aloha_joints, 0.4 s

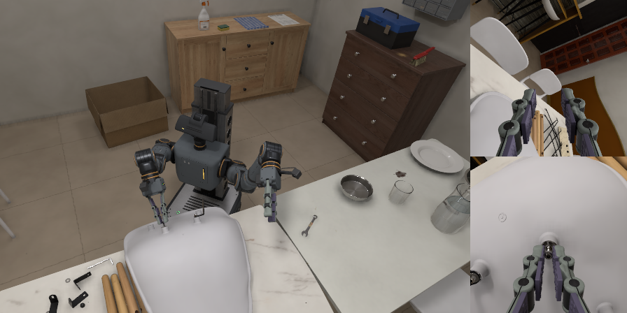R joints 114 -21 30 25 -96 -163, 626 119 154, 51 53 -68, 44 -84 -33, 9. L joints 123 22 41 0 -87 -126, 600 495 343, 93 27 -25, 33 -33 88, 30. Torso joints 164. Camera 1198 553 1091, -71 -22 -67, -35 94 6
[2.146, 0.393, 0.721, -0.007, -1.513, -2.205, 0.29, 1.989, -0.370, 0.524, 0.441, -1.667, -2.850, 0.09, 0.164]

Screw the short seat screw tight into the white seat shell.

[2.145, 0.393, 0.722, -0.006, -1.513, -2.205, 0.29, 1.982, -0.370, 0.534, 0.441, -1.666, -1.968, 0.06, 0.164]
